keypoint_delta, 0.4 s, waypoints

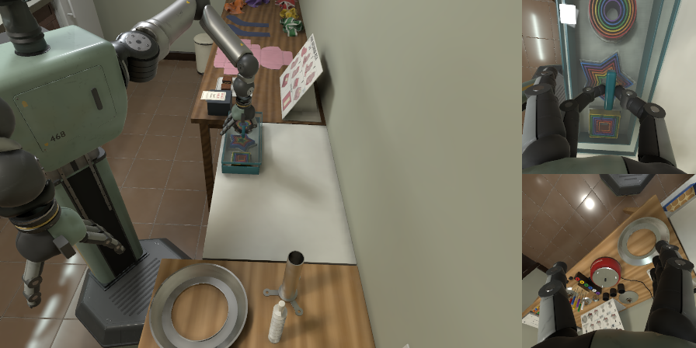R -310 540 288, 0 100 0, 62 0 79, 126, tips 0 -75 145, 23 74 147, 0 74 147, -23 74 147. L -35 805 1070, -1 98 19, 100 1 -1, 9, tips 0 16 144, 23 -80 145, 0 -11 146, -23 -87 141. Base. Camera 896, 3 70 71, 100 -5 0

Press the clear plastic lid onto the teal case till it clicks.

R501500500500500500500500500 L494505500490501499508501499t500490496i500500500m500514494r500500500 B500500500
